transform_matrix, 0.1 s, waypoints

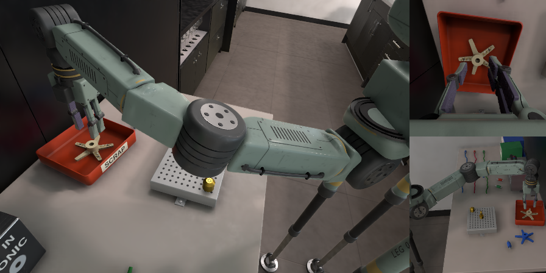R 860 -100 89, 0 0 -100, -96 28 -1, 42. Base. Camera 583 367 511, -4 -74 -67, -100 -3 9
matrix: -0.284 -0.959 0.004 0.860 -0.959 0.284 -0.003 -0.100 0.002 -0.005 -1.000 0.089; gripper: 0.042
base: 0.000 0.000 0.000

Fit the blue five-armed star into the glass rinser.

matrix: -0.278 -0.961 0.004 0.839 -0.961 0.278 -0.001 -0.133 0.000 -0.004 -1.000 0.114
